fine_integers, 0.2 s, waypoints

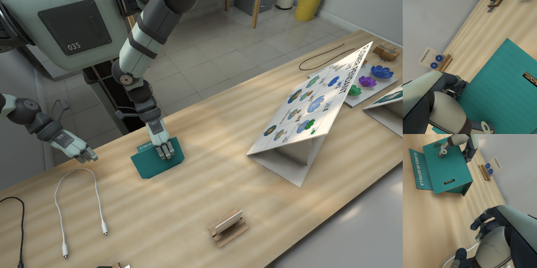R 368 -144 82, 1 0 -100, 85 53 1, 22, tips 13 16 91, 14 64 91, 6 36 62, -8 34 56. L 441 68 55, 0 1 -100, -100 1 0, 53, tips 13 -6 105, 18 -72 105, 3 -72 105, -10 -70 102. Base. Camera 805 54 608, -52 24 -82, 47 88 -5
36801,-14381,8190,15239,27396,56,2176,1347,1554,9052,1369,6357,9134,569,3623,6194,-845,3399,5571,44135,6840,5535,-22058,22276,75,5345,1266,-583,10493,1798,-7187,10541,318,-7188,10500,-1035,-7008,10203,0,0,0

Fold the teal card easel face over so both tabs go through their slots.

36825,-14384,8172,15238,27395,53,2192,1339,1534,9050,1372,6363,9129,567,3622,6202,-845,3425,5532,44187,6853,5483,-22056,22270,54,5590,1270,-519,10495,1798,-7387,10541,318,-7388,10500,-1035,-7308,10203,0,0,-1
